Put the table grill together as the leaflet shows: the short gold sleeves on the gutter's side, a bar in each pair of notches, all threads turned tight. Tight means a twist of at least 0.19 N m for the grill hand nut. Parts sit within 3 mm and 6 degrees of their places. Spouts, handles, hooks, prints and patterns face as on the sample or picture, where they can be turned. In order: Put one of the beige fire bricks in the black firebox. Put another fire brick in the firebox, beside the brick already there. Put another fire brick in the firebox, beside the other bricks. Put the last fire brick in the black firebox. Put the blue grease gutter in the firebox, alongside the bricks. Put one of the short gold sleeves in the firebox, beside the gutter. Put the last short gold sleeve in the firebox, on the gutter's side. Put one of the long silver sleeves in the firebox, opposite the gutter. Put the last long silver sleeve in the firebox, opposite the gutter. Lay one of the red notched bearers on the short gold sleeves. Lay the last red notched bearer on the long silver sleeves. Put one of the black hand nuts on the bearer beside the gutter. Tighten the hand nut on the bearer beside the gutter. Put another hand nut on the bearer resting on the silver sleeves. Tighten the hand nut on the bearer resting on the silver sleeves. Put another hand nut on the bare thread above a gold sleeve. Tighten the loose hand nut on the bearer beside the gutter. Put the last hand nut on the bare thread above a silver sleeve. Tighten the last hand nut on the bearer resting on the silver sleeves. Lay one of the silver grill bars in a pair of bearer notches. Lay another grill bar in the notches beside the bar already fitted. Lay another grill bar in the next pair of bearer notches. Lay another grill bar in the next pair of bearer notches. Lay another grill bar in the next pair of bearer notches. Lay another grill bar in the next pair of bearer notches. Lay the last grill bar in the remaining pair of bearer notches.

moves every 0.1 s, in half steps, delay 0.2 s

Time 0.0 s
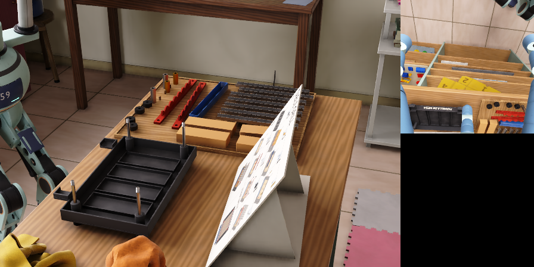C529 R346639608500600500567500574142t500418647i571541647m429541647e332545688

hold
B503499503
B512498510
B525496521
B538495531
B548494539
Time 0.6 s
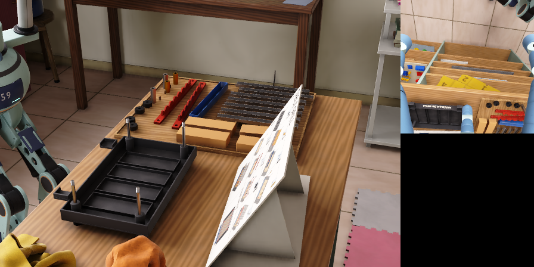C529 R349638607500600500565500576142t500418647i571541647m429541647e334545687

B555493545
B561492551
B563492553
B563493553
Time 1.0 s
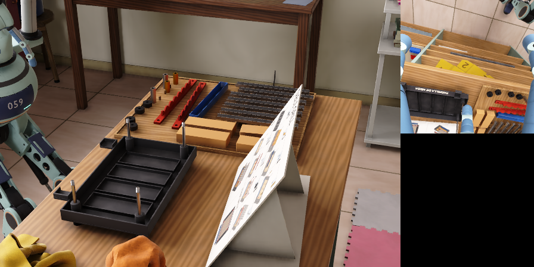C529 R376639594500600500556500583142t500418647i571541647m429541647e349545673

B561493551
B556493547
B549494542
B539495533
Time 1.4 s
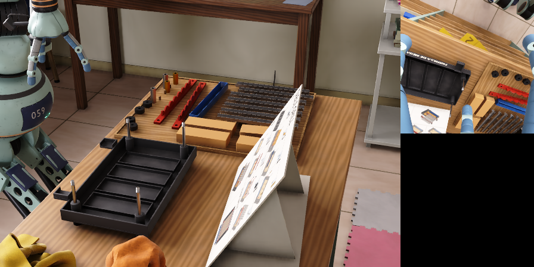C529 R412639583500600500542500591142t500418647i571541647m429541647e372545657

B528496524
B516498514
hold
hold
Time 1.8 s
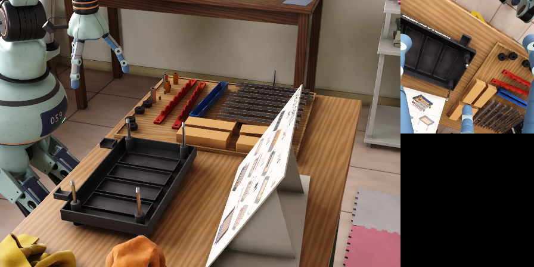C529 R434639580500600500533500594142t500418647i571541647m429541647e389545649

hold
hold
hold
hold
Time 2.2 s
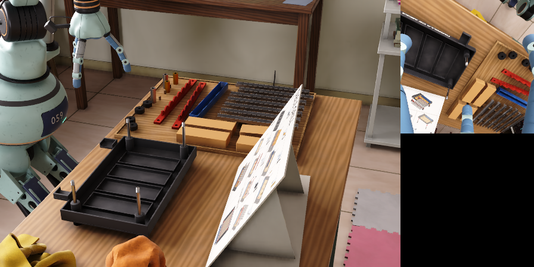C529 R433639580500600500533500594142t500418647i571541647m429541647e390545649

hold
R512508504t500503500i497498500m503498500
R529518508t500512500i490494500m510494500
R550530515i490494500m510494500
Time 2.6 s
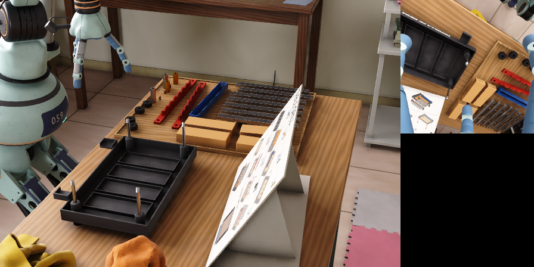C529 R434639580500600500533500594142t500418647i571541647m429541647e390545648

R566538520500498500500t500510499i491495499m509495499
R577546526t500506500i491495500m509495500
R584548527t500505500i490495500m510495500
R585550528t500505500i490494500m510494500
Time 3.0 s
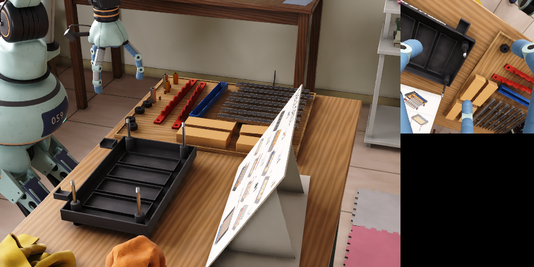C529 R446646584499600500532500595119t500432647i558533647m442533647e395547645

R584550527t500507500i490494500m510494500
R584550527500498500500t500508500i490494500m510494500
R584548527t500508500i496498500m504498500
R585550528500498497500t500508500i496498500m504498500
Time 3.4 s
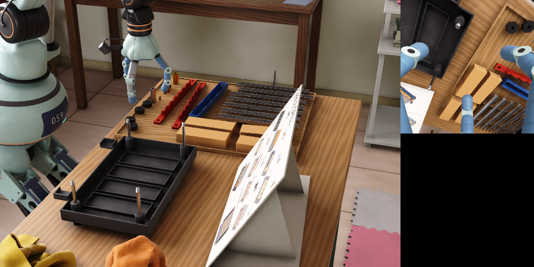C529 R462656589499600500532500595098t500438647i548527647m452527647e405552640

R584550527500498497500t500509500i497498500m503498500
R584550527t500498500i498499500m502499500
R581550527t500507500i486492498m514492498
R575552525501498498500t500504500i499500500m501500500
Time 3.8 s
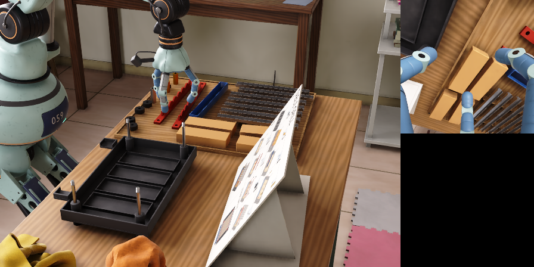C529 R482668596499600500531500595080t500450647i541524647m459524647e418561637

R565550522t500511499i491495498m509495498
R543544514t500501500i506503501m494503501
R521536506
R506520502i506503501m494503501
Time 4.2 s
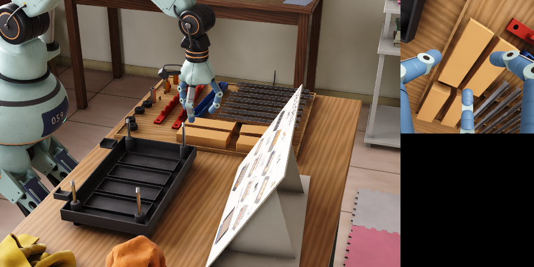C529 R498679601499600500530500596065t500457646i534520646m466520646e430572635

hold
hold
hold
R507516495
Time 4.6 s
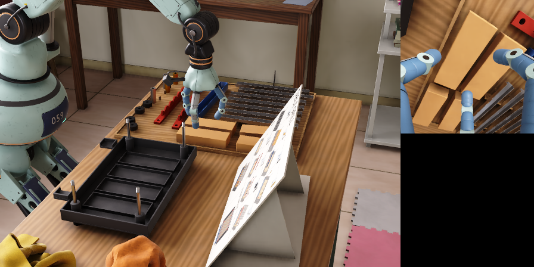C529 R499682602500600500530500595075t500454647i539523647m460523647e433575634

R511530493498500499500
R508536493
R505532497
R503530497
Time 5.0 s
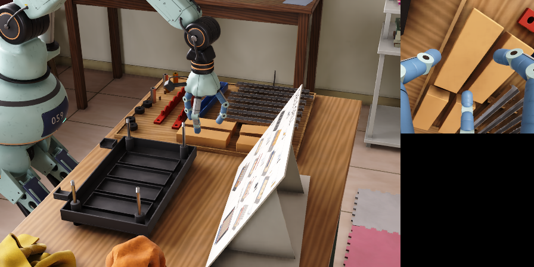C529 R501686601500600500530500595075t500454647i540523647m460523647e435577634

R501522498
R498512496
R496512492
R496512489499500502500m499500500
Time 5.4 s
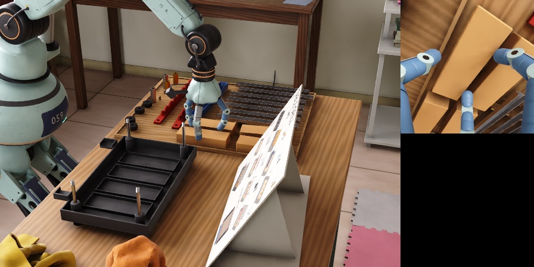C529 R501691600500600500530500596076t500454647i540523646m461523647e437580633

R496512489
R497510495
R499510502
Ri500497501m499498501
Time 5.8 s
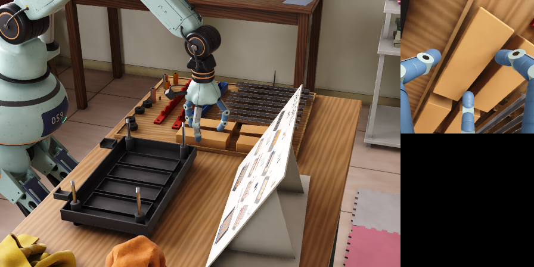C529 R501691599500600500530500595077t500454647i540525646m460525646e437581632

Rm499498501
Ri500497501
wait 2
R500516503
R502522507i501497501
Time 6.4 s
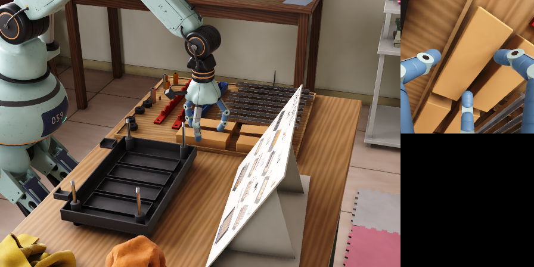C529 R501691599500600500530500595076t500454647i540524646m460523647e437580632

R501528506
R499534504
R499534502i500501501
Ri500502502m498504502
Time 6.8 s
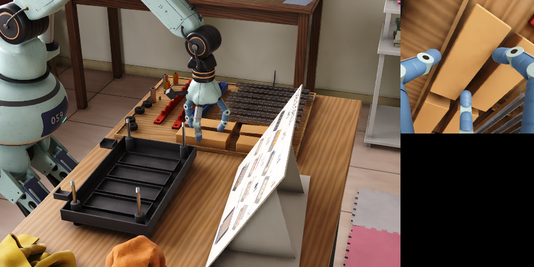C529 R501691600501600500530499595074t500454647i541520646m461520646e437581632

Ri500503502m498505502
Ri499504503m498506502
R497530500m497506502
R497522500i499505504m497507503
R499510502m497507503
R499490502i499504503m497507502
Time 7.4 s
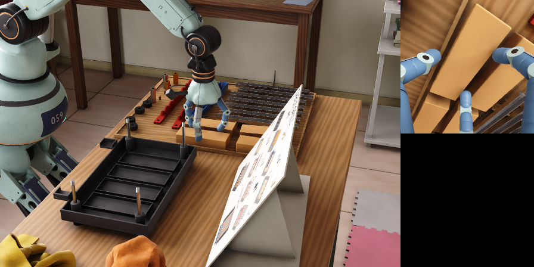C529 R501691600501600501530499595074t500454647i540521645m460520646e437581632

R500472500i500501501
R500464500i500499499m500499499
R499468502i500498498m502496499
R499484502m502496499
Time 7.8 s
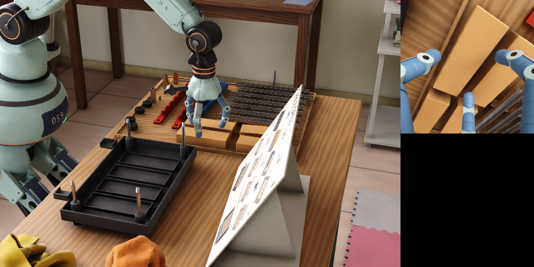C529 R501687600500600500530500595079t500454647i539525649m458528648e436579633

R500494500i501499499
hold
hold
R502516501500502500500t500501500i500499500
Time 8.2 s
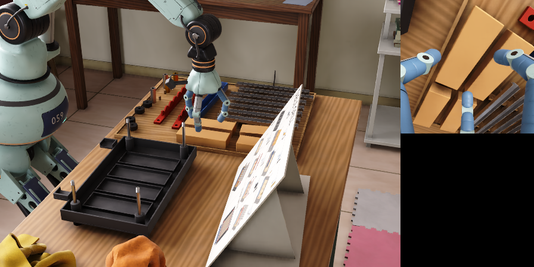C529 R501684600500600500530501596076t500454647i540523647m460524647e434577634

R503532503t500505499i494496499m506496499
R503538503t500502500i498499500m502499500
R500536503t500506499i493496499m507496499
R500528503t500499500i501501500m499501500
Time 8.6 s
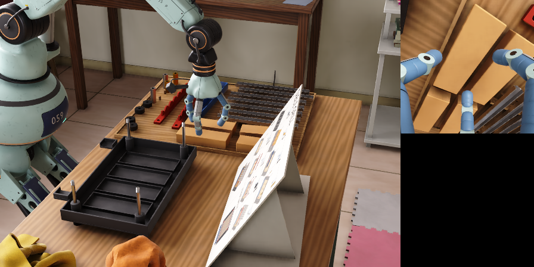C529 R501688601500600500530501595070t500457646i537521646m462522646e436579633

R499524502
R500514500
hold
Rm499500500
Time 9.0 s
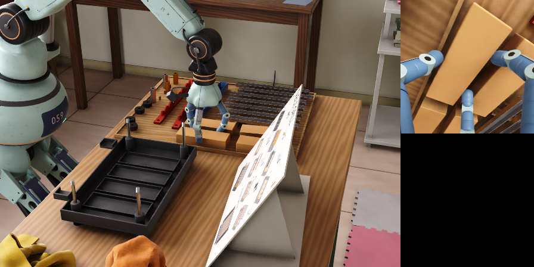C529 R501694601500600500530501595070t500457646i537521646m463522646e438582632

hold
Rt500506500i495497500m505497500
Rt500512500i490494500m510494500
Rt500512500i490494500m510494500
Rt500501500i500499500m500499500
Rt500508497i493493497m508493497
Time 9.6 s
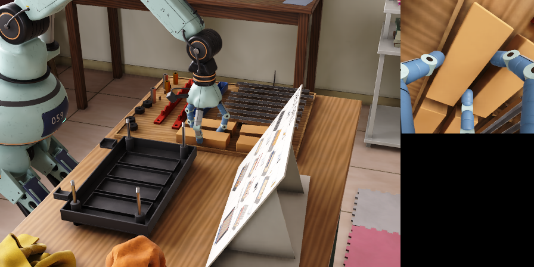C529 R502694601500600500530501595066t500459647i535521646m464521646e438582632

Rt500517494i483486493m517486493
R500498500t500523492i477483490m523483490
R500486500i480485491m520485491
R500468497
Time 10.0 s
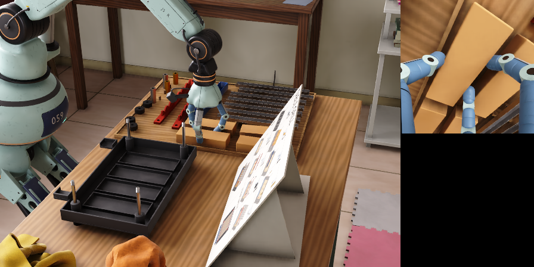C529 R502694601500600499530501595053t500460647i526519645m474519645e438582632

R496446492i489487494m511487494
R490428484i491487495m509487495
R479420465
R468420448
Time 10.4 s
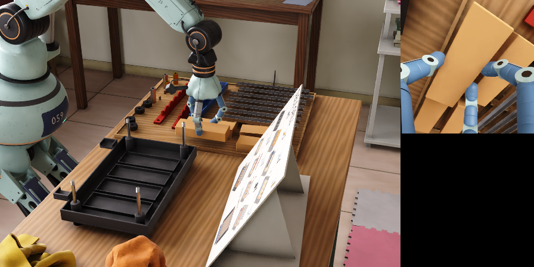C529 R501686600500600499530501595044t500460646i518518643m482518643e436579633

R463420441
R462426439i492485495m508486495
R459440430
R452456423499500502500
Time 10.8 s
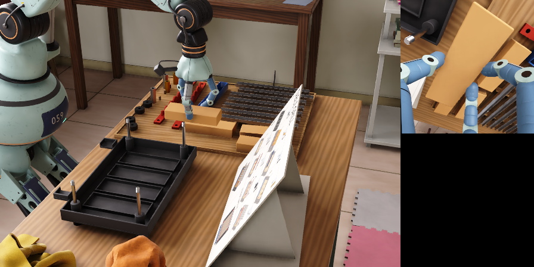C529 R495670590500600500530500595044t500461646i518518643m482518643e428571632

R447478416
R445498412
R447514413i492485494m507485495
R447522416497500500500
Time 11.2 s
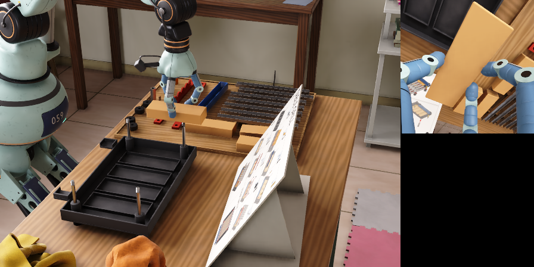C529 R483661572500600499530501595044t500460646i518518643m482518643e422569626

R446526415
R447526413i491487494m509487494
R447528413
R447528413499500502500
